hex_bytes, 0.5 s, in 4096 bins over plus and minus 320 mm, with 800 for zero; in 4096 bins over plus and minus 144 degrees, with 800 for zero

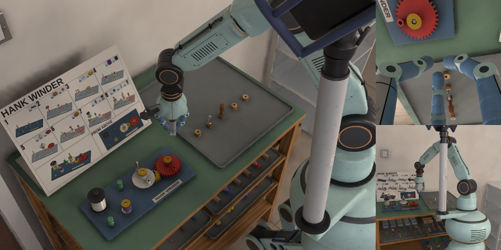R -44 1025 861, 0 100 1, -7 -1 100, 16, tips 0 -16 147, 14 8 146, -14 8 146. Base. Camera 1162, 0 76 65, 100 0 0

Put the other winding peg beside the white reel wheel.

583A1183E80E8016F5E19800800800800800800800800800800800800
